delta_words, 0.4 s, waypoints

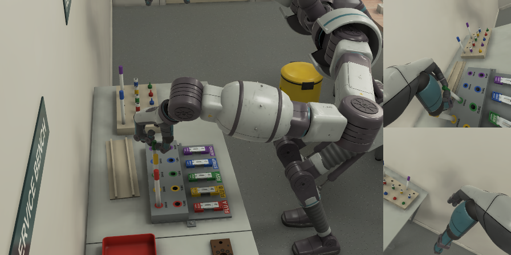R -81 731 1902, 0 100 0, -99 0 -11, 119, tips 21 -14 152, 30 130 154, 6 130 155. L -98 883 1186, -4 100 4, 82 6 -57, 2, tips 25 -40 134, 27 -71 136, 9 -55 85. Camera 1014, 1 57 82, 100 -1 0

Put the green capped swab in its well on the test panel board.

R right 0t500500500 L right 0 open 3t500503500i499497500m500500499
